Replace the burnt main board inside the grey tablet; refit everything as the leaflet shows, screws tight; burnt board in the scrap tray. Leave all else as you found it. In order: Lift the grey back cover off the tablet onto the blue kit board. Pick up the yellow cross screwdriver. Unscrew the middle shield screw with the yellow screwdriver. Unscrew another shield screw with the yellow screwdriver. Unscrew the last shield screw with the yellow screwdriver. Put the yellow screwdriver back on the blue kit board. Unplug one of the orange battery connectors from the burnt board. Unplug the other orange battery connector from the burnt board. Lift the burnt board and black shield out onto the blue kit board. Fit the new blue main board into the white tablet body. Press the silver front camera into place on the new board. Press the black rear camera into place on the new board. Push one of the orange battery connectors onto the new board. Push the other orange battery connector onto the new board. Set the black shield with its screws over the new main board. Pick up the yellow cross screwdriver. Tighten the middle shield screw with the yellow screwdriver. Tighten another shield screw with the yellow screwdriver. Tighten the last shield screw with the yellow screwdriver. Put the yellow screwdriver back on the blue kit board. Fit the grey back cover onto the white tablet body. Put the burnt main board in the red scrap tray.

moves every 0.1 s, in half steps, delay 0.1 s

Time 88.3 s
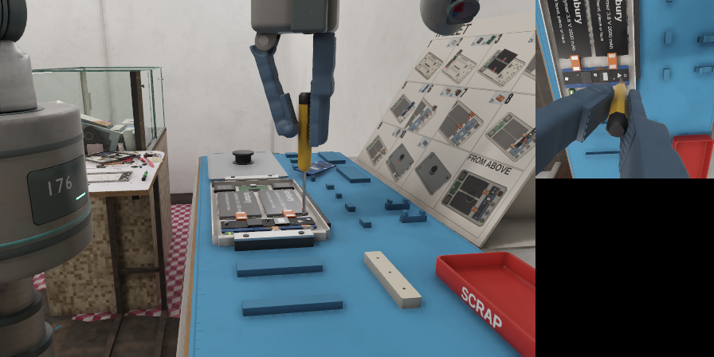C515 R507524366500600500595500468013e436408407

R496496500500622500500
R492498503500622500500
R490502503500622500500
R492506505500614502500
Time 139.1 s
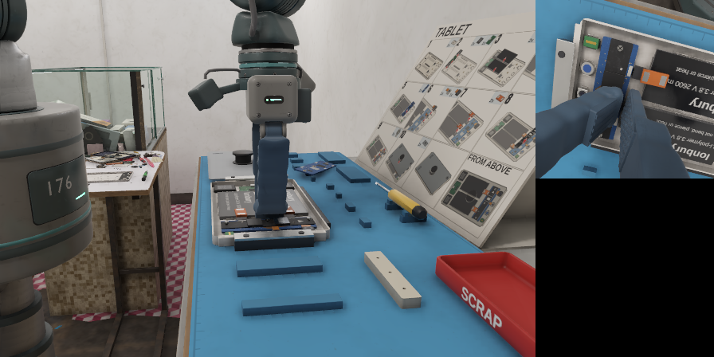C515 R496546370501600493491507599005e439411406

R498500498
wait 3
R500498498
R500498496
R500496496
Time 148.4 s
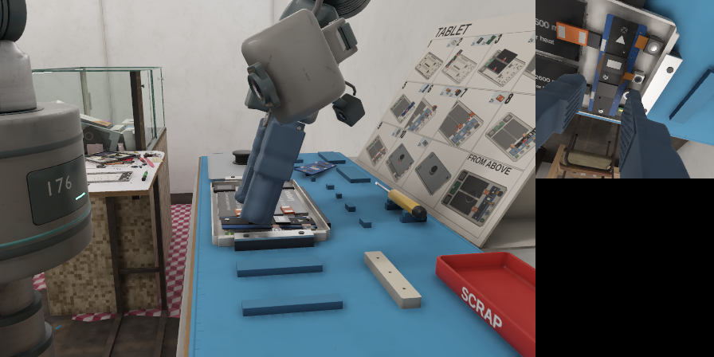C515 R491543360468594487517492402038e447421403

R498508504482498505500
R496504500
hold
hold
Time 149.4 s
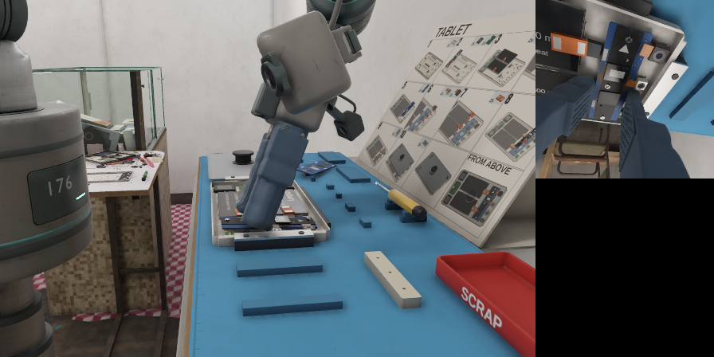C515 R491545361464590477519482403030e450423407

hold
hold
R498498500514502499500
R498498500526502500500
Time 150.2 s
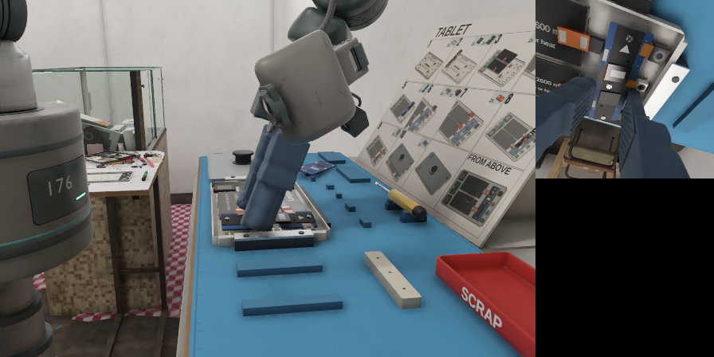C515 R491545361464593496518503402029e449426400

hold
R498498504506500500500
R498496506
R496496506
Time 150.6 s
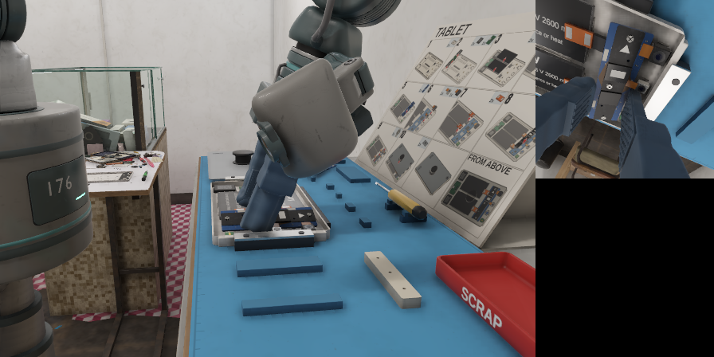C515 R491545361464593508517515403029e448429396

R496496506
R497496508
R499496508
R499496508
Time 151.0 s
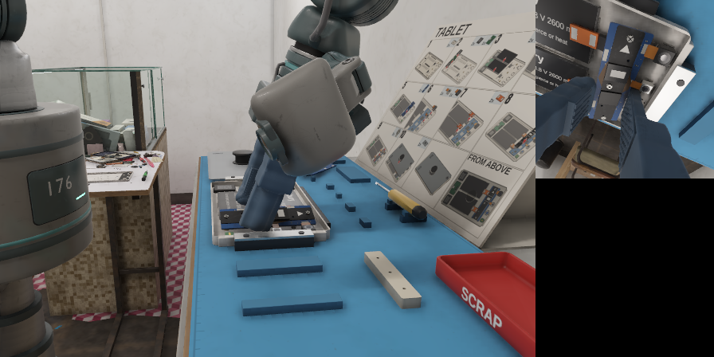C515 R491545362464593509517516403029e448428397

R497492508498500500500
R496490506496500498500
R498486504494500498500
R500484500490502499500
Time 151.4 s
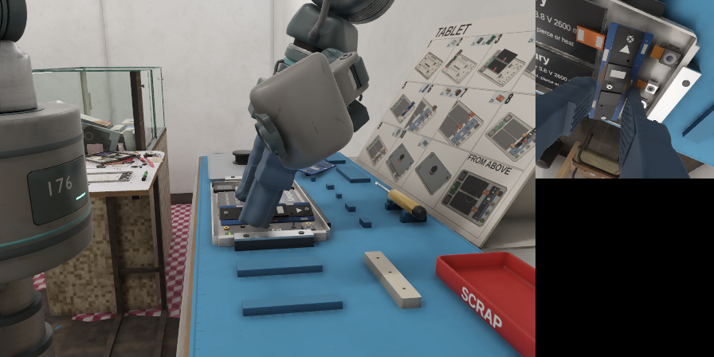C515 R491544363465593507517514403029e448427398

R501480490480502498500
R504476478472504496500
R503482462476502496500
R504492450484502497500
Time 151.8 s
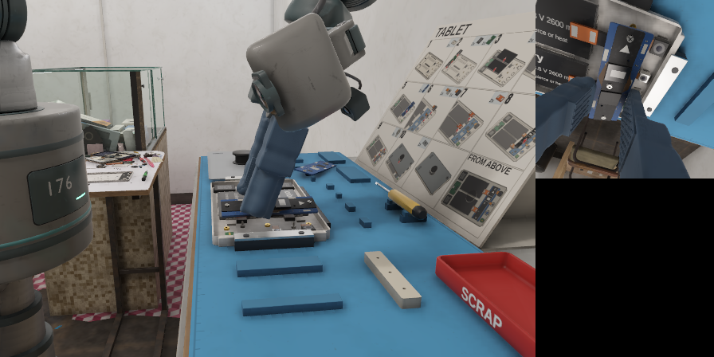C515 R491541361466594496515501401029e447422401

R505500441488500499500
R505502439490500499500
R503504442490500499500
R504502444490500497500
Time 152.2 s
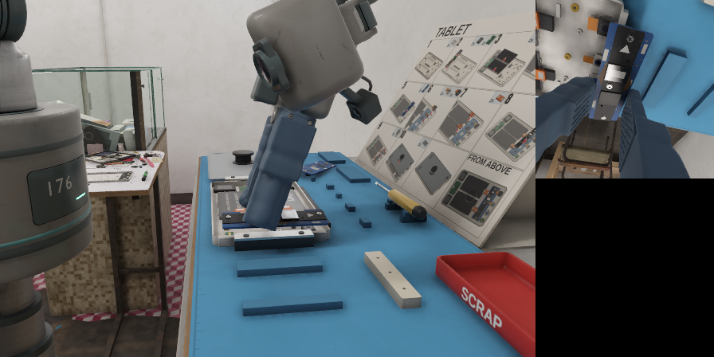C515 R493541349467594487515492401029e447425398

R502502452490498497500
R501500462492498499500
R500498480494500500500
hold
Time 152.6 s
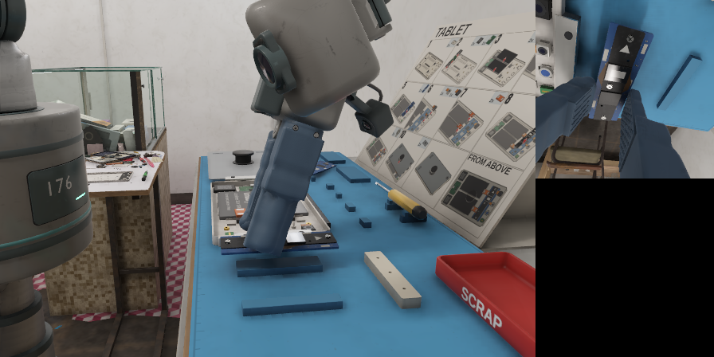C515 R494542338468593481515485402029e447429394

hold
hold
hold
R498506502498500498500
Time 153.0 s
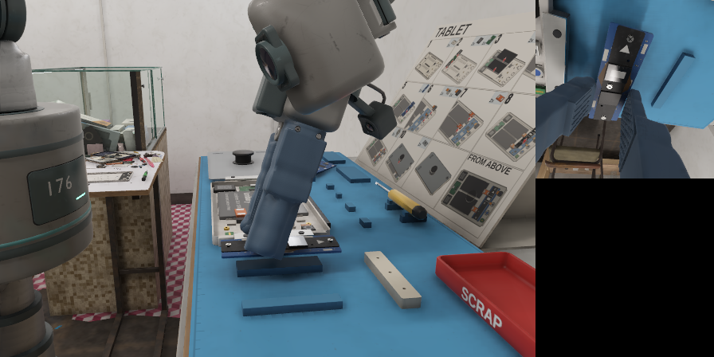C515 R494542337468593480515484402029e447429394

R500512502494500498500
R500516504492500499500
R500512504494498498510
R498506502496498498506
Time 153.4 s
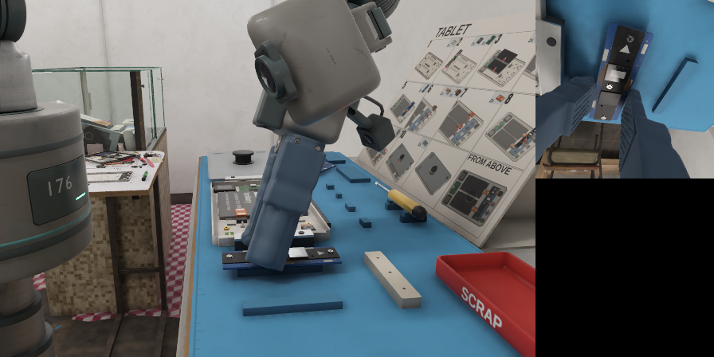C515 R494545337469592477515480403029e448430395

hold
hold
hold
hold
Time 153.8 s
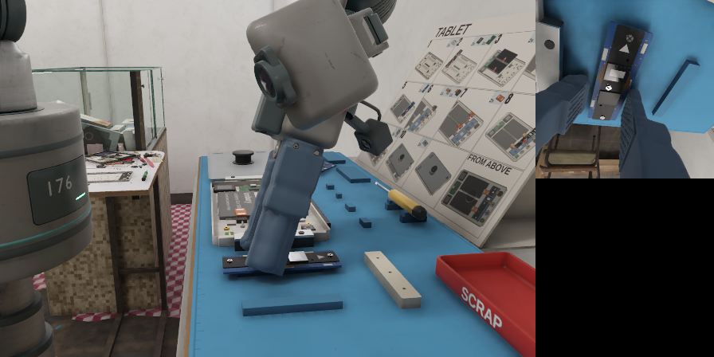C515 R494545337469592475515479403036e448430395

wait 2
R500480506
R503464516502496498503
R512468545504488496503
R518482575506480494504
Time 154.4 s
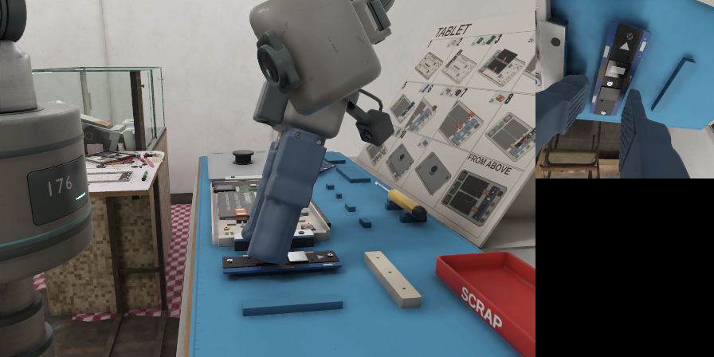C515 R494543338470592475516479403036e447427396

R526492598507474491500
R528492606509470491500
R529494608511468491500
R531494608513470491504
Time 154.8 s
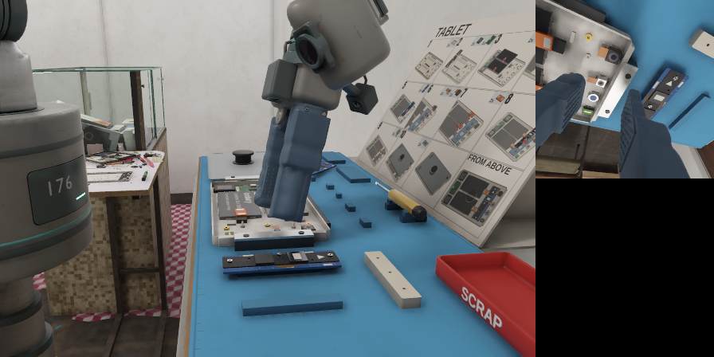C515 R500540356479595475532483407040e446419406

R529492608513470493500
R529492610513470493500
R529492610513470493500
R529492610514470495500
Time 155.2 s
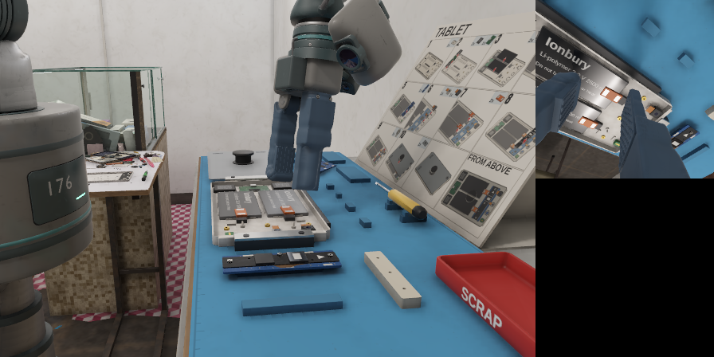C515 R506539379490597480552488415044e445413416

R529492610514470495500
R529494610516470495503
R527492610516470497500
R527492608514470497500
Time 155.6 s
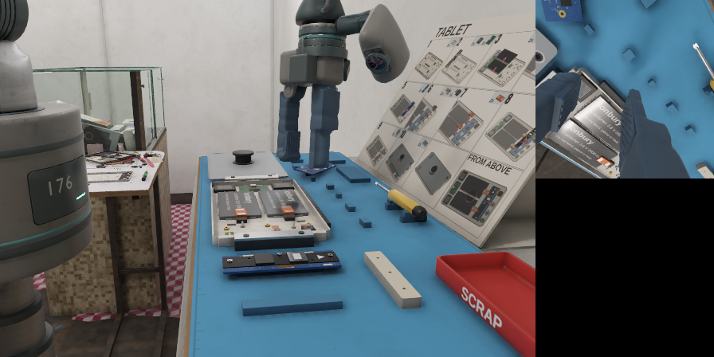C515 R513538402497599487569493428044e446410426

R526492604514470497500
R524492596514472499500
R520494575512480499500
R512496551508486499500
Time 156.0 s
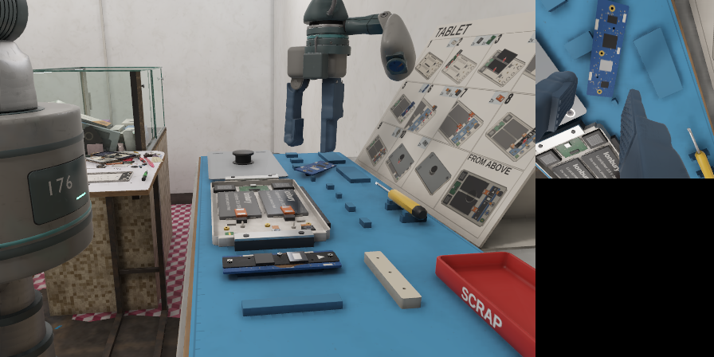C515 R518537423500600496583498444047e447409434

R504496526506492500500
R501496508
hold
hold
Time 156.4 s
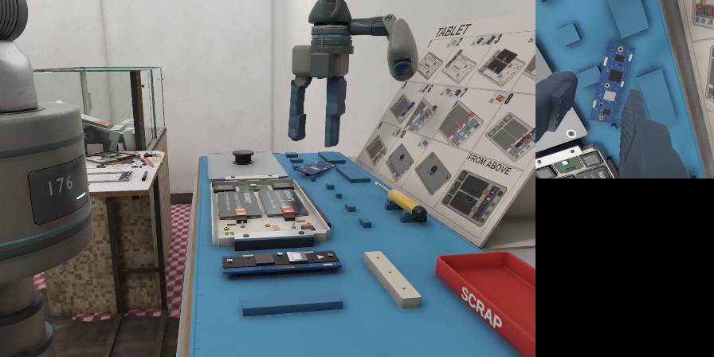C515 R520536431500600500586500449047e448410437

hold
hold
hold
R498498498
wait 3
R491502487488500503495
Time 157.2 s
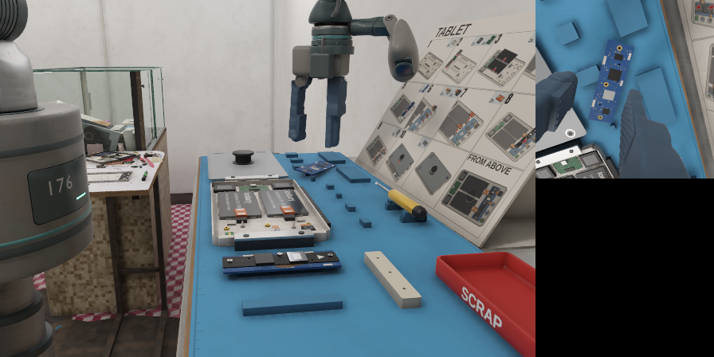C515 R520537430500600500586500449047e448410436

R482508473477500508491
R477514466465500511500
R477516464461500513500
R482520473471500508500
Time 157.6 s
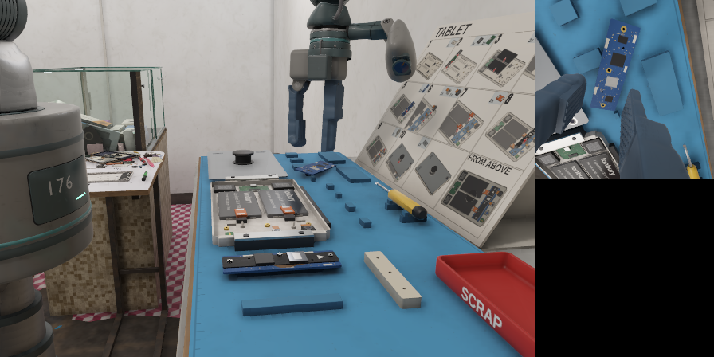C515 R518538426495599486586497449038e449411439

R489520485
R494514494496500500500
hold
hold
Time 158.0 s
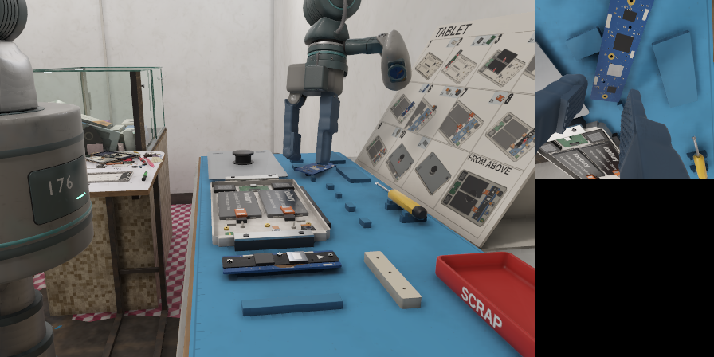C515 R515543422492596473586494450038e452414441

hold
R496510498
R496522500
R496518500
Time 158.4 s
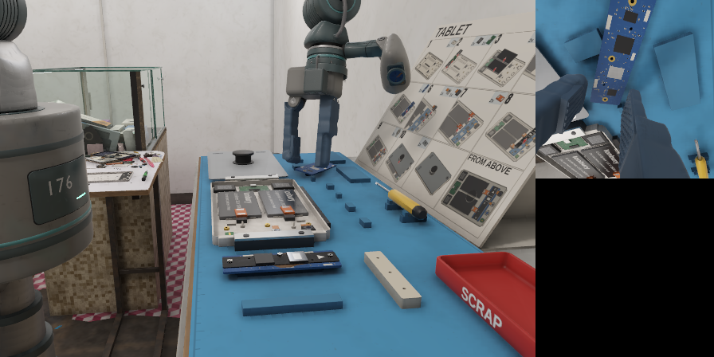C515 R515544422491596473586494450038e452415441

R496504500
hold
hold
hold
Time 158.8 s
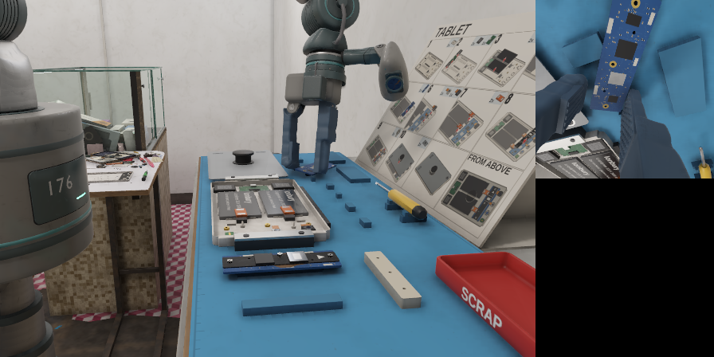C515 R515546422492596473586494450038e453416441

R498498500500500500488
hold
hold
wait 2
R498498500500500500493
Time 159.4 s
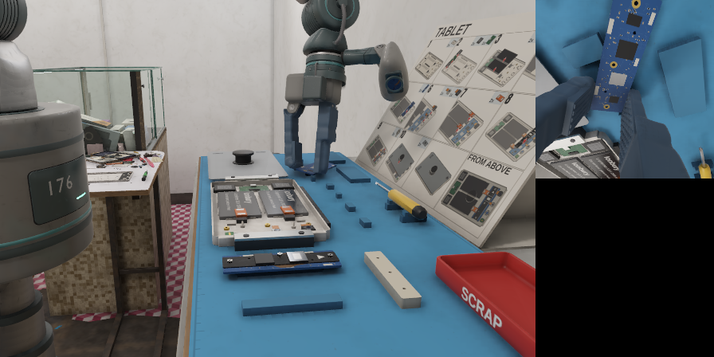C515 R515546422491596473586494450030e453416441

hold
hold
R498476498
R498454498500500500504
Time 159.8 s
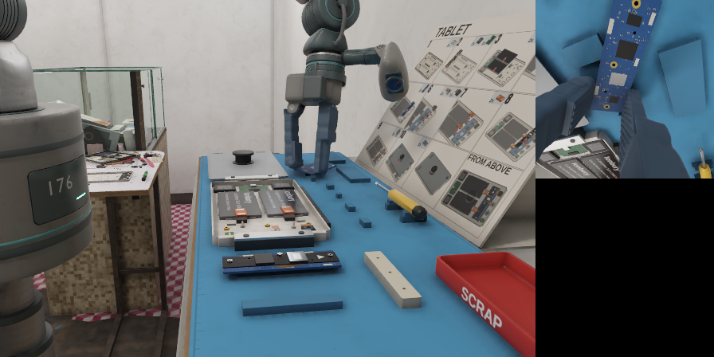C515 R515546422491596473586494450030e453416441

R496440496
R495442490500496500500
R497458464500478498500
R497478432500456498500
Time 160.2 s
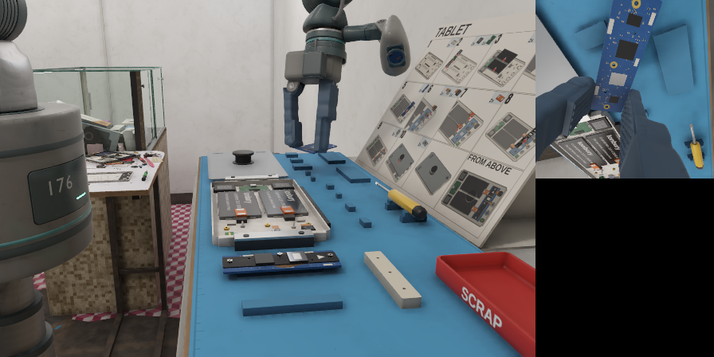C515 R515536421492596473587493451030e448410441

R495492408500438496500
R494498396502430494500
R494498394502428494500
R494498396502428494500
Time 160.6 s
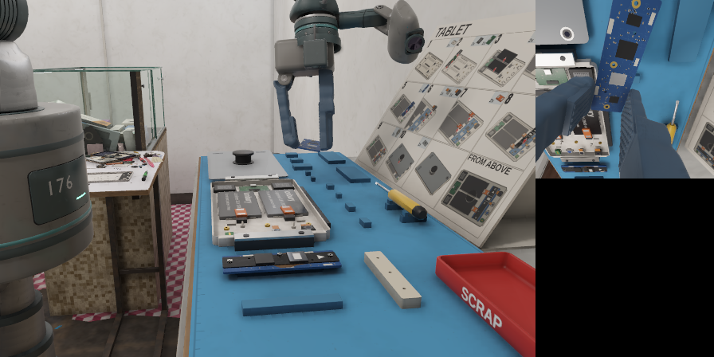C515 R514534404505596473599491490030e442405432

R494498404502434496500
R495498412502440496500
R496496418504442496500
R494496422504444496500
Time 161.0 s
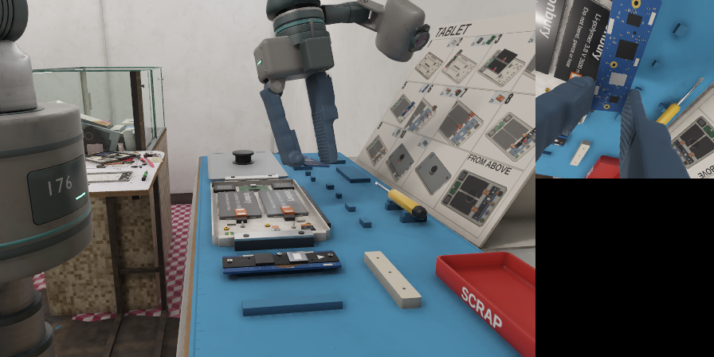C515 R513534384520596481592488537030e437404419

R494498424502444498500
R494498422502442498500
R492498418504438498500
R491498410506434498500
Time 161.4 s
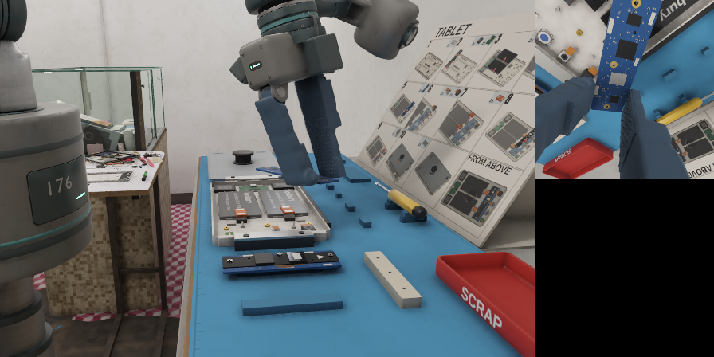C515 R512534367528596493570485570030e434406407

R490498404506430500500
R490498400504428500500
R488498401504428500500
R489508409504434502500
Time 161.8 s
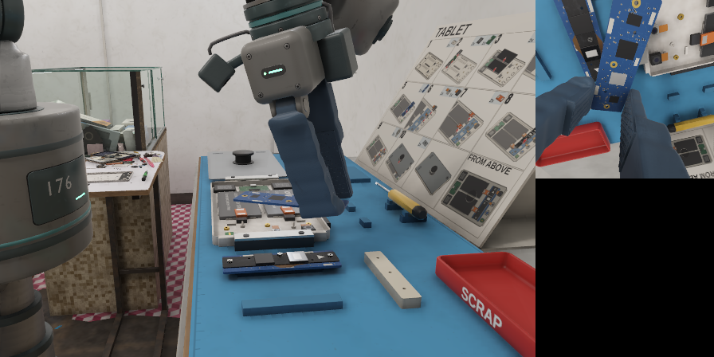C515 R511534347528595511528481594030e434416390

R490524425502444502500
R492538450500462502500
R496540480
R498530498
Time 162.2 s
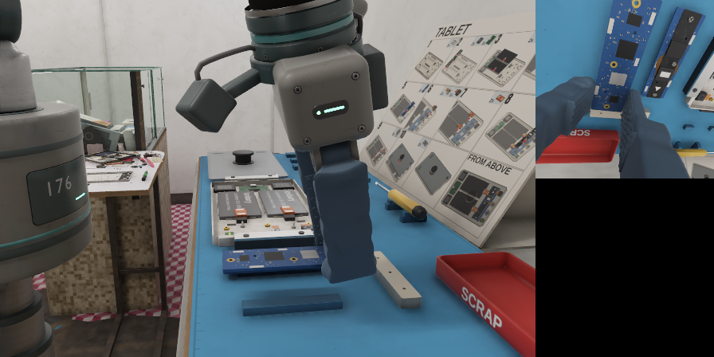C515 R509539330520595524489478597030e436435377

R498512504
hold
hold
R498498502500498500500
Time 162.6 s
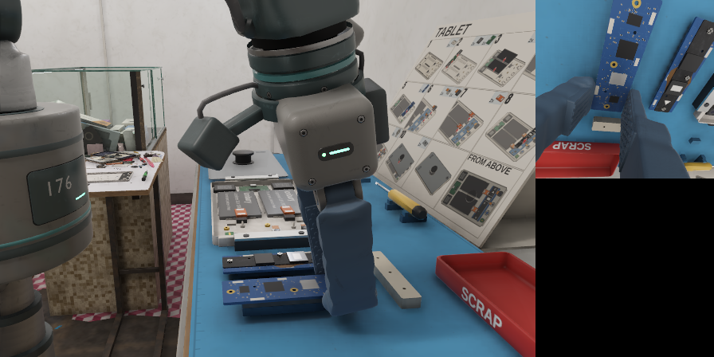C515 R509543330520595523488479597030e437437376

hold
hold
R498508502500502500500
R498516502500502500510
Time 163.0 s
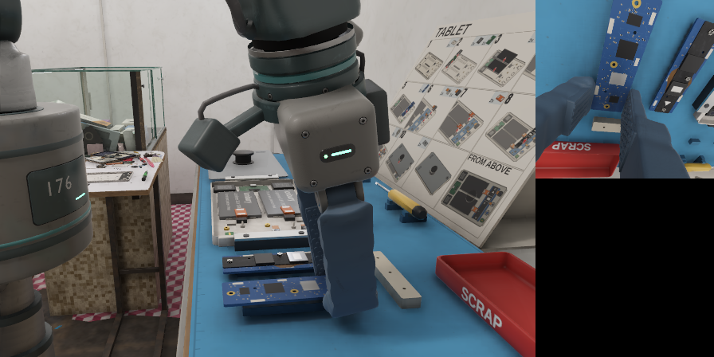C515 R509543330519595524487479597030e437437376

R498514504500500500506
R500502504500500498500
hold
hold
